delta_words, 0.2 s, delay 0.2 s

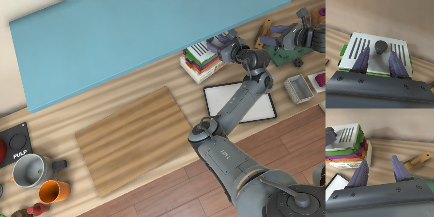R 361 757 575, -57 58 59, 72 0 69, 57. L 149 754 547, -51 48 72, 82 0 58, 48. Base. Camera 959, -8 94 34, 100 8 0

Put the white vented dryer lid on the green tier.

R right 0 L left 17 up 12 near 71 tipnear 1 cw 2 tipright 1 open 32 B500500500
